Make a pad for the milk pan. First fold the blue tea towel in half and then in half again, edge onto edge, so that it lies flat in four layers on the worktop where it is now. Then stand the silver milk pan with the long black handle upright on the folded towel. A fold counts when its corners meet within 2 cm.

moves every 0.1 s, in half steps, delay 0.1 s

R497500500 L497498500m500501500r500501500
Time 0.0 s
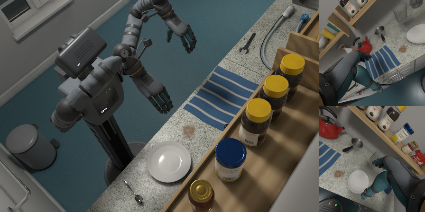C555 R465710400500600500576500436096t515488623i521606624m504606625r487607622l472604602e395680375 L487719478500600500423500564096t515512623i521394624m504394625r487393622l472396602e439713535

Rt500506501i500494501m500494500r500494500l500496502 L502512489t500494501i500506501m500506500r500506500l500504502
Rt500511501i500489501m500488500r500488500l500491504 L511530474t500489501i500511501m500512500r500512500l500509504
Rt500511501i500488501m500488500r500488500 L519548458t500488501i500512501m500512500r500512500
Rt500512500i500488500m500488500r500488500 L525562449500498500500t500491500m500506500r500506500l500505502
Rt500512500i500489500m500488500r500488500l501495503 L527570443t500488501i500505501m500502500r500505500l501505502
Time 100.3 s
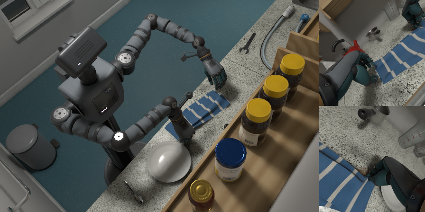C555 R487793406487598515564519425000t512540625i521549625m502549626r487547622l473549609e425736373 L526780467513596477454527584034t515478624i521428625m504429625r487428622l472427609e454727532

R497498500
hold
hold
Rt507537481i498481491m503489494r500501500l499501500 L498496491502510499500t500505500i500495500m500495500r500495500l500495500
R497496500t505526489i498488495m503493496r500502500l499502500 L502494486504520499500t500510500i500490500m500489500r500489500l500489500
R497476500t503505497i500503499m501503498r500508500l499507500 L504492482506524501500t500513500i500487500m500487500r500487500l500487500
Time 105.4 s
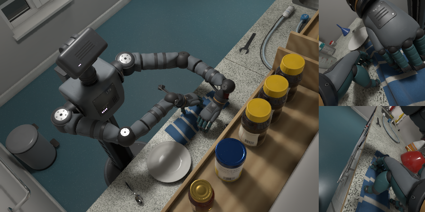C555 R494795445502600501578498562062t515508624i521585625m504585625r487586622l473588609e428743382 L513794422498600499578502562062t515491624i521415625m504415625r487415622l472413609e489746481

L496480501
L490482510
L485488514
L487494510
L492498503
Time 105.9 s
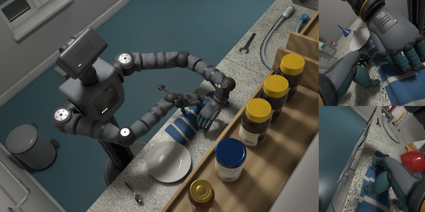C555 R494795446502600501578498562062t515508624i521585625m504585625r487586622l473588609e428743382 L512791423498600499578502562062t515491624i521415625m504415625r487415622l472413609e489745482

hold
hold
R496488501 L496506501
R496476501 L494512502
R496472501 L492514503
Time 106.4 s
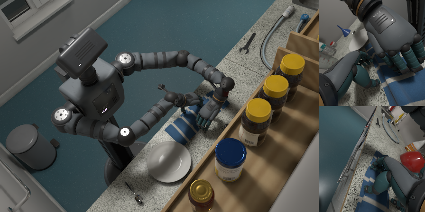C555 R494794446502600501578498562062t515508624i521585625m504585625r487586622l473588609e428742382 L512792424498600499578502562062t515491624i521415625m504415625r487415622l472413609e489745483

R494474499 L492512503499498498500
R491478502 L486506511
R488484507 L478500521500500500500e495496526
R478490514 L473498527e494492532
R472496519 L473498527
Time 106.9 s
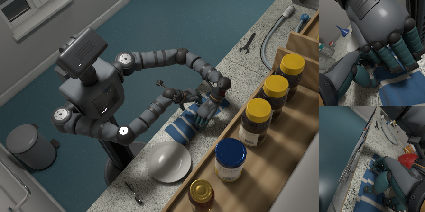C555 R492788447502600501578498562062t515508624i521585625m504585625r487586622l473588609e428739381 L509794427499600499578502563062t515491624i521415625m504415625r487415622l472413609e488746487

R468500521 L475500526
R468500521 L475498526
R465498521 L475498526
R465498521 L473500527
R468500521 L473498527
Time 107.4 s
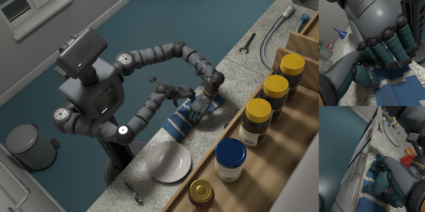C555 R484788453502600501578498562062t515508624i521585625m504585625r487586622l473588609e428737381 L502794435499600499578502563062t515491624i521415625m504415625r487415622l472413609e485744498

R468500521 L475498526
R468500521 L476500525
R470498520 L478496524
R483498510 L485476514
R499500498 L499458498
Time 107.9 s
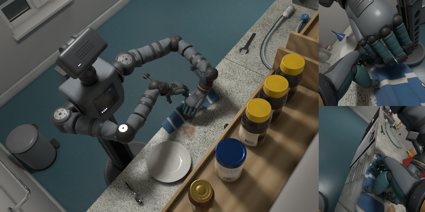C555 R477788459502600501578498562062t515508624i521585625m504585625r487586622l473588609e428736382 L497793442499600499578502563062t515491624i521415625m504415625r487415622l472413609e481742506

R522500479 L518458474
R544498462 L534470455
R555498457 L541484445
R553500458 L539494446
R544498465 L532498456e522500436
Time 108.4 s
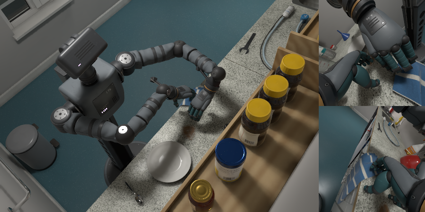C555 R487788451501600501578498562062t515508624i521585625m504585625r487586622l473588609e428737381 L505785432498600499578502563062t515491624i521415625m504415625r487415622l472413609e485743497

R533498473 L523498468e514494452
R515498486 L510498483
hold
hold
hold
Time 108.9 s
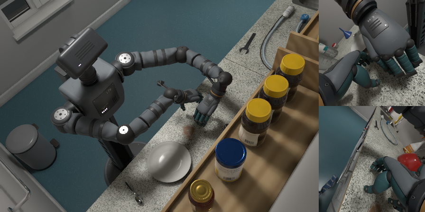C555 R494788446501600501578498563062t515508624i521585625m504585625r487586622l473588609e428738381 L509785426498600499578502563062t515491624i521415625m504415625r487415622l472413609e488742487

hold
hold
L497498500
hold
hold
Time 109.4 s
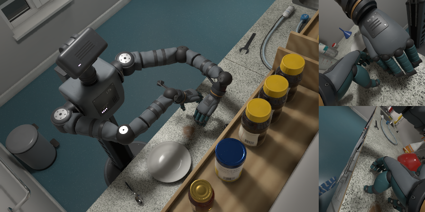C555 R494788446502600501578498562062t515508624i521585625m504585625r487586622l473588609e428738381 L509785426498600499578502563062t515491624i521415625m504415625r487415622l472413609e488742487

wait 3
R489476496t500502500i500498500m500499500r500498500l500499500 L502474503t500497500i500502500m500502500r500502500l500501500
R478452487500502500500t500505500i500495500m500495500r500495500l500495500 L508448511498498501500t500494500i500506500m500505500r500505500l500504500
R462452466500506503500t500505500 L506442525494492505500l500504500
R447464445498510507500t500505500i500495500m500495500r500495500l500496500 L505450541489486508500t500495500i500505500m500505500r500505500l500504500
R440480433496514508500t500504500i500496500m500496500r500495500l500496500 L504464552486480511500t500499500i500501500m500501500r500504500l500504500
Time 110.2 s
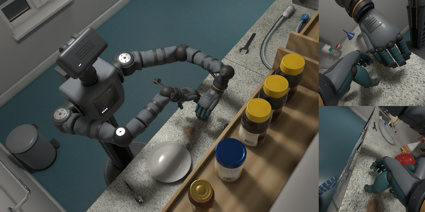C555 R490780442501600501579499561054t515512624i521581625m504581625r487582622l473584609e426733376 L511777429497600497576505565053t515487624i521419625m504419625r487418622l472416609e488740488

R438492426496516508500t500499500i499500500m500500501 L500478557482476513500t501491499i500505500m500503500
R436500423496516508500t500508499i500496500m500498500 L499486558481474514500t500499500i500502500l500501500
R436500423496516508500t500501500i500499500 L497486560484474515500t500494500i500504500m500503500l500501500
R437500422496516511500t500506500i500496500 L499486558484476515500t500502500i500499500m500501500
R436502420496516511500t500499500i500501500 L498488554482478513500t500502500
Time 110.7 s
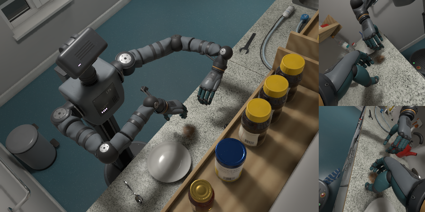C555 R473777422495600498587506548044t515518624i521576625m504578625r487577622l473580609e414728357 L512770444487597479558525578043t515482624i521424625m504423625r487422622l472420609e482739505

R437502422494516509500i500501500 L497490547486482511500i500499500
R437502422494516509500t500498500 L497490537489486508500
R440500425497516510500 L497494520494492505500
R444500432497514510500
R451500441496512508500
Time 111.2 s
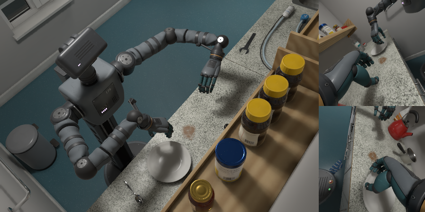C555 R456778401486599496593515534045t515517624i521577625m504577625r487577622l473580609e396727342 L512767454482592464543540581045t515483624i521423625m504423625r487422622l472420609e475737515

R461500454496510505500 L497500500502500499500
R477500475
hold
hold
hold
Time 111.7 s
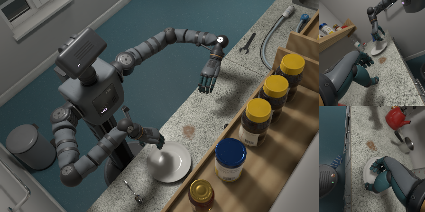C555 R447778391482598495594519527045t515517624i521577625m504577625r487577622l473580609e386727338 L512767454482592465543539582045t515483624i521423625m504423625r487422622l472420609e475737515

R478502481498506504500 L487502512506490501500t500498500i500502500m500502500r500503500l500502500
R458502464499514508500 L479506525512480499500t500494500i500503500l500503500
R445502456500516510500 L473508535515474496500t500498500i500502500l500501500
R444504455500516510500 L471508539515470496500t500494500i500503500m500502500l500501500
R443506453500518510500 L473510540518470497500t500501500i500501500m500501500
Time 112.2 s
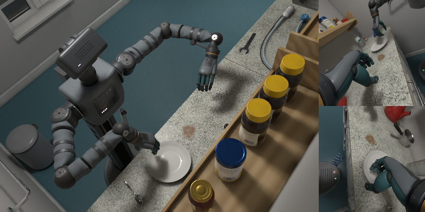C555 R440778385476597496595524519045t515517624i521577625m504577625r487577622l473580609e378727336 L510769459488595470532532589039t515480624i521426625m504425625r487425622l472423609e468732522

R444506452499518508500 L474510539518470497500i500499500e443468535
R444504452498518511500 L474510539516470498500i500499500e443472530
R445504453498518511500 L471510539516470498500
R444504452498518511500 L470512537516470495500
R443506453498518511500 L467516539515472496500
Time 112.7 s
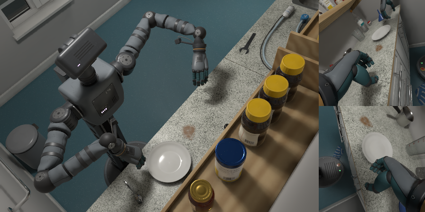C555 R424779372467594501594533502045t515517624i521577625m504577625r487577622l473580609e361728334 L503772471497599483504517598040t515480624i521426625m504426625r487425622l472423609e451722532

R443504453500518510500 L457518549510476500500
R444504455500516510500 L449524558506480501500
R440504460499518508500 L441526559504482499500
R437506462498520507500 L439528555506482501500
R432506466498522504500 L442534553504482502500
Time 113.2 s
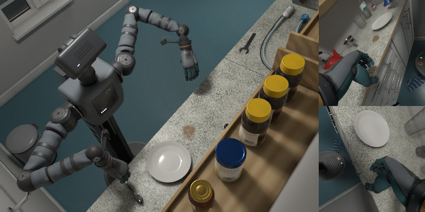C555 R408781360459591507590542486045t515517624i521577625m504577625r487577622l473580609e343730337 L492778486501600492482508598040t515480624i521426625m504426625r487425622l472423609e431715537

R431504471500522503500 L447544549504482502500
R429504475500524500500 L459558538504486502500
R497500500500500500500 L517480482499506498500
hold
hold
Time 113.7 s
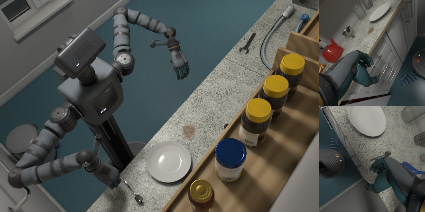C555 R400781356458590510587543478045t515517624i521577625m504577625r487577622l473580609e334732340 L483785494502600494472506596040t515481624i521426625m504426625r487425622l472423609e421715537

L497498500
R497498500
hold
R501498502
R506496505502498496500 L497498500
